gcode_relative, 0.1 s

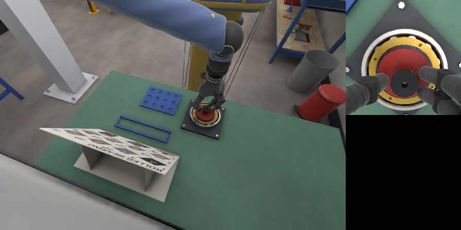R 580 -69 96, 1 0 -100, -44 90 0, 40, tips 0 -32 176, 15 31 178, -15 31 178. Base. Camera 1048 -172 707, -56 -6 -83, -11 99 0

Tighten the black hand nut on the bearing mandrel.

G91 G1 X-0.1 Y-0.4 Z-0.2 A0.0 B0.0 C10.4 S40.0
